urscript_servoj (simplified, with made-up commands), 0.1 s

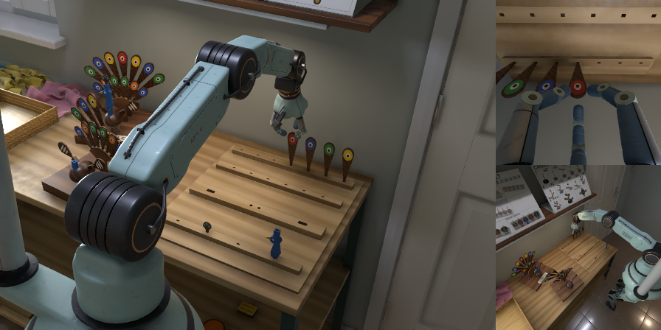R joints -2 62 47 -1 48 -58, 758 22 148, 31 0 -95, 47 87 15, 31, tips 0 -22 147, 21 12 146, -21 13 146. Torso joints 314. Base. Camera -489 -472 919, 74 38 -56, 47 -88 3
servoj([-0.0315, 1.0876, 0.8203, -0.0146, 0.8385, -1.0196])
rq_move(199)
set_thumb([0.000, -0.022, 0.147])
set_index([0.021, 0.012, 0.146])
set_middle([-0.021, 0.013, 0.146])
set_torso([0.314])
set_base([0.000, 0.000, 0.0000])

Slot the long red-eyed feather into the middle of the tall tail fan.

servoj([-0.0315, 1.1185, 0.8195, -0.0151, 0.8082, -1.0186])
rq_move(212)
set_thumb([0.000, -0.017, 0.147])
set_index([0.017, 0.010, 0.146])
set_middle([-0.018, 0.011, 0.146])
